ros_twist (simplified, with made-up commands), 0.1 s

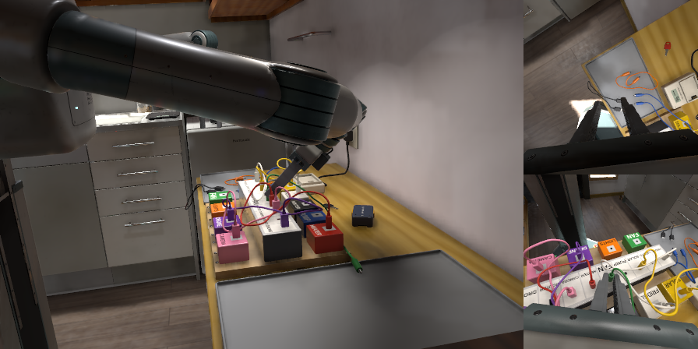R 508 54 99, -58 34 -74, 50 86 0, 11. L 398 491 213, -1 0 -100, 94 -35 -1, 46. Base. Camera 333 -862 400, 16 95 -26, 98 -18 -6

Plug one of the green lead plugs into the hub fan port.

right_twist: {linear: {x: 0.000, y: 0.000, z: 0.000}, angular: {x: 0.00, y: 0.00, z: 0.00}}
right_gripper: {position: 0.025}
left_twist: {linear: {x: 0.000, y: 0.000, z: 0.000}, angular: {x: 0.00, y: 0.00, z: 0.00}}
left_gripper: {position: 0.045}
cmd_vel: {linear: {x: 0.000, y: 0.000}, angular: {z: 0.00}}
